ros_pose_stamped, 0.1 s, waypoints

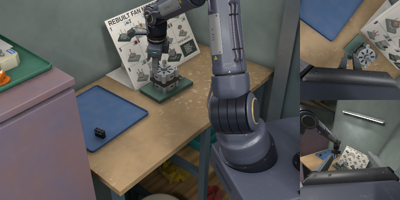R 349 -121 489, 55 83 -7, 78 -48 39, 110. L 501 301 151, 13 4 -99, 92 -38 10, 16. Base. Camera -668 588 857, 80 -18 -58, -25 -97 -5
right_pose: {position: {x: 0.3486, y: -0.1214, z: 0.4888}, orientation: {x: -0.561, y: -0.470, z: -0.653, w: 0.196}}
right_gripper: {position: 0.1100}
left_pose: {position: {x: 0.5007, y: 0.3007, z: 0.1510}, orientation: {x: 0.828, y: 0.557, z: 0.063, w: 0.019}}
left_gripper: {position: 0.0158}
base: {forward: 0.0000, left: 0.0000, turn_left: 0.000}

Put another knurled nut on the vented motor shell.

right_pose: {position: {x: 0.3483, y: -0.1207, z: 0.4889}, orientation: {x: -0.560, y: -0.470, z: -0.653, w: 0.197}}
left_pose: {position: {x: 0.5214, y: 0.2622, z: 0.1365}, orientation: {x: 0.806, y: 0.592, z: 0.000, w: -0.001}}
left_gripper: {position: 0.0096}
base: {forward: 0.0007, left: 0.0003, turn_left: -0.001}
